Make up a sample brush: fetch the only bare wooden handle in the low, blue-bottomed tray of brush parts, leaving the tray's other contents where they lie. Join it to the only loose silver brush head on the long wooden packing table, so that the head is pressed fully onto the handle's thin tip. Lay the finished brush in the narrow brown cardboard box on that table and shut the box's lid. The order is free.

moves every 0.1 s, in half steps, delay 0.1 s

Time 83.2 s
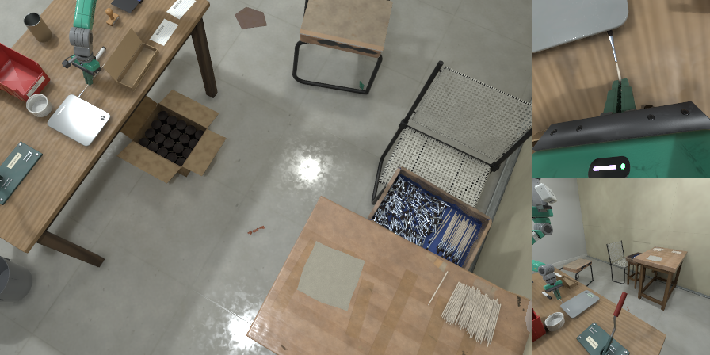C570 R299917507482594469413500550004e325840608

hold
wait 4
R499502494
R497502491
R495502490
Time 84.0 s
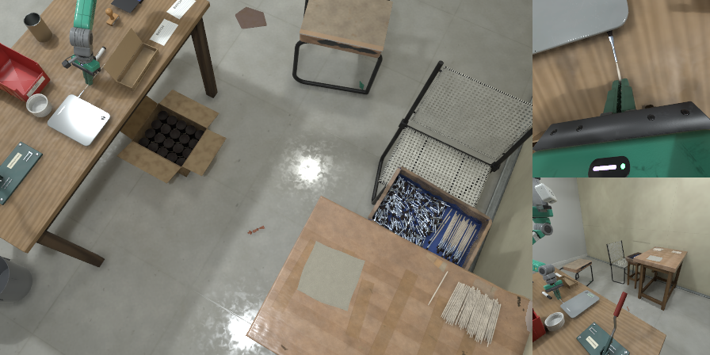C570 R299917507482594470414500550004e325840607

R494502491
R494502491
R495502490
R495502490
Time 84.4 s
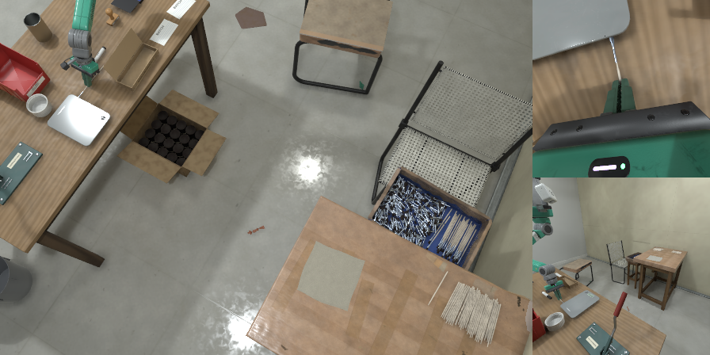C570 R298917505482594470414500550004e325840604

R495502490
hold
hold
R498502496
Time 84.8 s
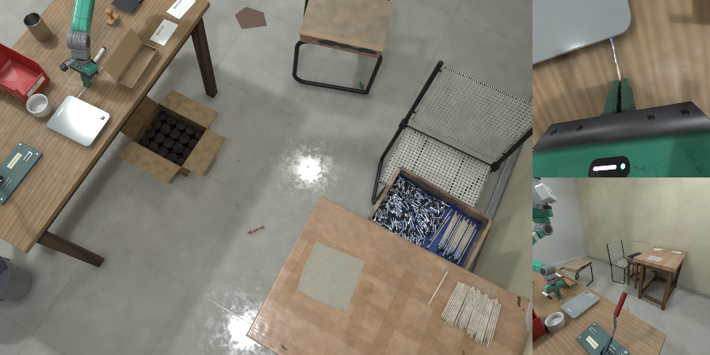C570 R297917504482594470414500550004e325840603

hold
R499502497
hold
hold
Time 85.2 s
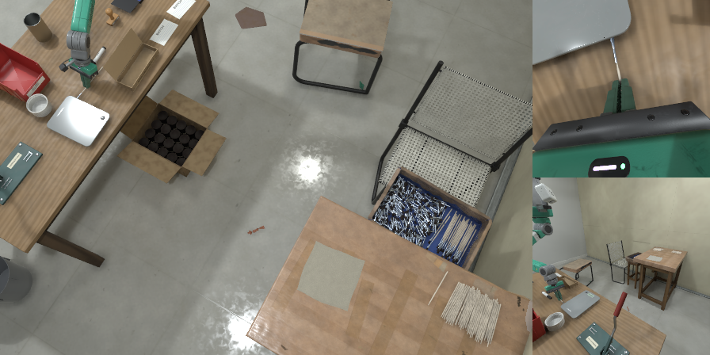C570 R297917503482594470414500550004e325840603

R502502501
hold
hold
hold
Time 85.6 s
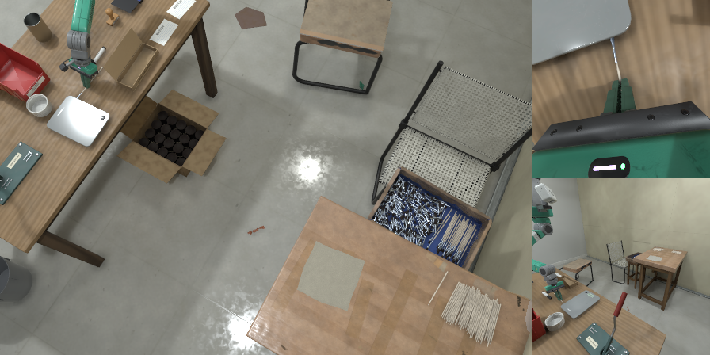C570 R297917503482593469414500550004e325840603

hold
hold
hold
R502502504
